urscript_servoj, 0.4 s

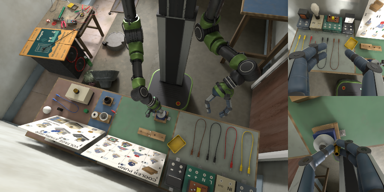R joints -21 9 73 42 -65 107, 484 18 901, -2 6 -100, -13 -99 -6, 5, tips 0 -12 145, 12 9 147, -12 11 146. L joints 37 -12 121 58 -97 50, 477 330 1116, 71 0 -71, 0 -100 0, 39, tips 0 29 146, 12 -28 147, -12 -28 146. Torso joints 832. Base. Camera 784 157 1912, -34 -22 -91, -30 95 -12
servoj([-0.3703, 0.1513, 1.2696, 0.7388, -1.1403, 1.8626]) # right
rq_move(245) # right
set_thumb([0.000, -0.012, 0.145]) # right
set_index([0.012, 0.009, 0.147]) # right
set_middle([-0.012, 0.011, 0.146]) # right
servoj([0.6468, -0.2056, 2.1067, 1.0110, -1.7017, 0.8775]) # left
rq_move(175) # left
set_thumb([0.000, 0.029, 0.146]) # left
set_index([0.012, -0.028, 0.147]) # left
set_middle([-0.012, -0.028, 0.146]) # left
set_torso([0.832])
set_base([0.000, 0.000, 0.0000])

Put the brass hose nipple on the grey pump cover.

servoj([-0.3813, 0.1179, 1.3078, 0.7122, -1.0455, 1.9679]) # right
rq_move(228) # right
set_thumb([0.000, -0.017, 0.145]) # right
set_index([0.012, 0.014, 0.147]) # right
set_middle([-0.012, 0.016, 0.147]) # right
set_middle([-0.012, -0.028, 0.147]) # left
set_base([0.000, 0.000, 0.0001])
